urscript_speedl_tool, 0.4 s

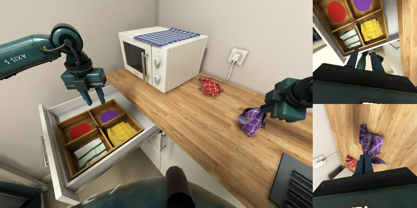R 385 288 293, 21 84 49, -35 54 -77, 3. L -225 282 328, 0 100 0, 99 0 13, 37. Base. Head 8 42. Camera 583, 0 67 74, 100 0 0

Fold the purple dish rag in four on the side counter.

speedl(in_tool([-0.026, 0.114, 0.063, 0.33, -0.16, -0.25]), a=5) # right
rq_move(243) # right
speedl(in_tool([0.000, 0.000, 0.000, 0.00, 0.00, 0.00]), a=5) # left
rq_move(170) # left
set_base([0.000, 0.000, 0.000])
set_head([0.00, 0.00])
